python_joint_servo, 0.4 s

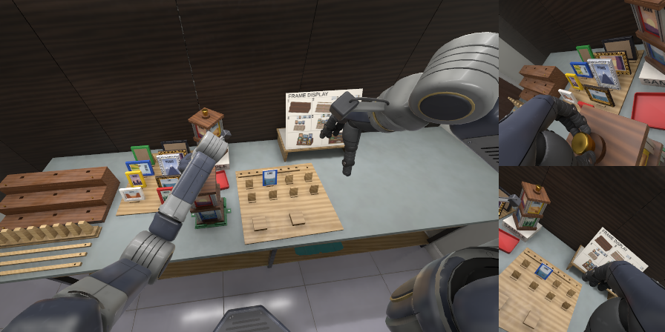R joints 70 94 -52 123 84 -97 51, 401 -241 567, 0 0 -100, 100 0 0, 96, tips 15 -12 123, 21 106 124, 4 106 125, -13 107 122, -28 104 102. L joints -5 43 -29 69 -17 -101 76, 589 123 301, 0 -1 -100, -60 -80 0, 21, tips 16 -32 123, 24 -66 124, 6 -68 125, -10 -42 56, -22 -41 51. Torso joints 811. Base. Head -7 48. Camera 113 -12 870, 66 -8 -75, -12 -99 0
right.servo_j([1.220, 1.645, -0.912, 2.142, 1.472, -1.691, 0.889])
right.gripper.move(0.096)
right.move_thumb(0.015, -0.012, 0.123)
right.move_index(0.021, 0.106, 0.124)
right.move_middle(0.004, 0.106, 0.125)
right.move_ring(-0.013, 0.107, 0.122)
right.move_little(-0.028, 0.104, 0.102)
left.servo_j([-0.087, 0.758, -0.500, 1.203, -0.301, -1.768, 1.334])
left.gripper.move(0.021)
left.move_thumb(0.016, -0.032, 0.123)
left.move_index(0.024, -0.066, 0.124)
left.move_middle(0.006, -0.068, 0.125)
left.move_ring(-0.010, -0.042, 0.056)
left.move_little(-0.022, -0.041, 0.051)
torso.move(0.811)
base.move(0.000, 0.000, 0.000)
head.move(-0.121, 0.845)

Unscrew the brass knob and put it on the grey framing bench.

right.servo_j([1.218, 1.649, -0.907, 2.147, 1.477, -1.695, 0.897])
left.servo_j([-0.207, 0.879, -0.393, 0.963, -0.352, -1.925, 1.689])
left.move_thumb(0.016, -0.030, 0.123)
left.move_index(0.024, -0.067, 0.124)
left.move_middle(0.006, -0.070, 0.125)
left.move_ring(-0.010, -0.041, 0.057)
left.move_little(-0.021, -0.041, 0.051)
